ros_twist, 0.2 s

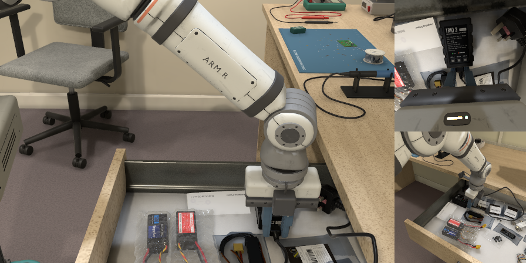R 218 665 19, -12 4 -99, 24 97 1, 20. Camera 749 425 522, -86 17 -49, 19 98 0

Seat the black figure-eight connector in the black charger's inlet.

twist: {linear: {x: 0.005, y: -0.001, z: 0.000}, angular: {x: 0.00, y: 0.00, z: 0.00}}
gripper: {position: 0.000}
